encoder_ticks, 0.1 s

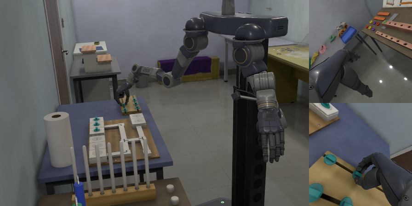R joints 72 42 -1 46 33 -69 -63, 347 -690 44, 0 0 -100, 96 -27 0, 16, tips 15 31 124, 24 63 125, 6 63 125, -10 40 66, -21 40 59. L joints 105 27 -49 119 16 -99 16, 268 537 216, 0 0 -100, -50 -87 0, 96, tips 15 12 123, 21 -106 124, 4 -106 125, -13 -107 122, -28 -104 102. Torso joints 652. Base. Camera 1021 1361 772, -38 -87 -33, -91 42 -6
2868,2529,2042,2577,2420,1259,1335,16,15,31,124,24,63,125,6,63,125,-10,40,66,-21,40,59,3246,2360,1489,3407,2228,922,2227,96,15,12,123,21,-106,124,4,-106,125,-13,-107,122,-28,-104,102,652,0,0,2048

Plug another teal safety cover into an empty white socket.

2867,2529,2042,2576,2420,1260,1335,8,15,36,124,24,59,125,6,59,125,-10,40,66,-22,39,59,3245,2361,1489,3408,2228,922,2228,96,15,12,123,21,-106,124,4,-106,125,-13,-107,122,-28,-104,102,652,0,0,2048
